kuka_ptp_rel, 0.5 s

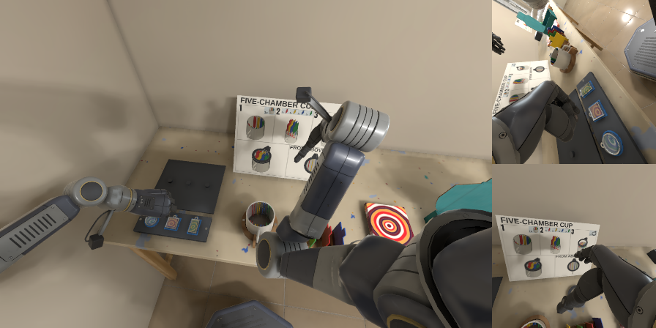R joints -25 36 41 126 -27 -107 20, 456 -281 1096, 27 25 -93, 64 -77 -2, 96, tips 15 -12 123, 21 106 124, 4 106 125, -13 107 122, -28 104 102. L joints 57 68 -105 89 101 -50 -93, 464 146 898, 34 -6 -94, 29 95 5, 0, tips 21 -44 81, 17 -49 125, 6 -44 74, -10 -40 67, -23 -38 60. Torso joints 661. Base. Camera 108 -18 1516, 61 -16 -78, -25 -97 0

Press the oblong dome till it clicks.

R: PTP_REL {A1 0.06, A2 0.10, A3 -0.03, A4 -0.10, A5 -0.04, A6 -0.01, A7 -0.04}
L: PTP_REL {A1 12.00, A2 -7.10, A3 -9.80, A4 13.81, A5 -33.21, A6 23.28, A7 51.14}
